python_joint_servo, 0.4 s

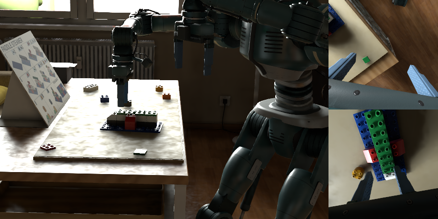R joints 84 55 -88 102 -94 88 -87, 462 -262 95, 0 0 -100, 71 71 0, 45. L joints 101 23 -81 93 -79 102 -107, 445 57 254, 0 0 -100, 0 100 0, 110. Torso joints 380. Base. Camera 1402 1174 520, -59 -77 -25, -79 61 2
right.servo_j([1.461, 0.955, -1.531, 1.788, -1.648, 1.535, -1.521])
right.gripper.move(0.045)
left.servo_j([1.762, 0.393, -1.414, 1.624, -1.378, 1.788, -1.876])
left.gripper.move(0.110)
torso.move(0.380)
base.move(0.000, 0.000, 0.000)

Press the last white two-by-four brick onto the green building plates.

right.servo_j([1.463, 1.202, -1.525, 1.838, -1.625, 1.529, -1.416])
left.servo_j([1.759, 0.394, -1.416, 1.626, -1.381, 1.785, -1.875])
torso.move(0.382)
